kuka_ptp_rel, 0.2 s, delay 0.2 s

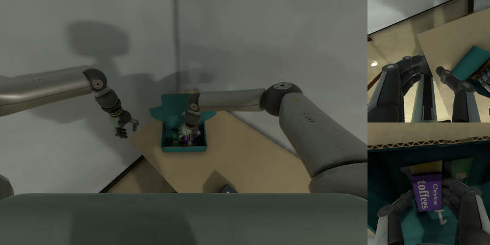R joints 74 13 -109 81 -60 -15 65, 504 -26 38, 7 6 -100, -3 100 6, 50, tips 0 -36 145, 23 32 146, 0 33 146, -23 33 146. L joints 82 52 -101 102 -74 -4 -107, 478 283 149, -6 -5 -100, 41 -91 2, 30, tips 0 25 145, 23 -23 147, 0 -23 146, -23 -23 147. Torso joints 823. Base. Head 0 57. Camera 126 2 776, 54 0 -84, 0 -100 0

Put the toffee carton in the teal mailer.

R: PTP_REL {A1 0.03, A2 -0.04, A3 0.04, A4 0.03, A5 -0.07, A6 0.00, A7 0.07}
R: GRIP(52.6)
R: SET_thumb({thumb_x 0.0, thumb_y -2.0, thumb_z 0.0})
R: SET_index({index_x 0.0, index_y 1.5, index_z 0.0})
R: SET_middle({middle_x 0.0, middle_y 1.5, middle_z 0.0})
R: SET_ring({ring_x 0.0, ring_y 1.5, ring_z 0.0})
L: GRIP(30.0)
